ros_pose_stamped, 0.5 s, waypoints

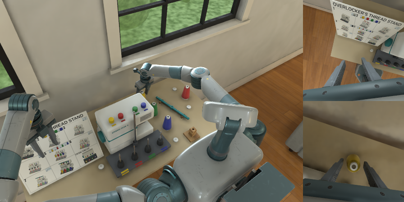R 818 -176 73, 17 3 -99, 17 -98 0, 72. L 484 480 403, 0 0 -100, 41 -91 0, 58. Base. Camera -146 424 1204, 56 -40 -72, -56 -83 3
right_pose: {position: {x: 0.8177, y: -0.1764, z: 0.0734}, orientation: {x: -0.992, y: -0.087, z: -0.086, w: 0.005}}
right_gripper: {position: 0.0721}
left_pose: {position: {x: 0.4840, y: 0.4796, z: 0.4028}, orientation: {x: -0.977, y: -0.212, z: -0.002, w: 0.000}}
left_gripper: {position: 0.0576}
base: {forward: 0.0000, left: 0.0000, turn_left: 0.000}

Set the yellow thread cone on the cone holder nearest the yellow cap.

right_pose: {position: {x: 0.8178, y: -0.1760, z: 0.0690}, orientation: {x: -0.992, y: -0.089, z: -0.085, w: 0.005}}
right_gripper: {position: 0.0379}
left_pose: {position: {x: 0.4839, y: 0.4796, z: 0.4028}, orientation: {x: -0.977, y: -0.212, z: -0.002, w: 0.001}}
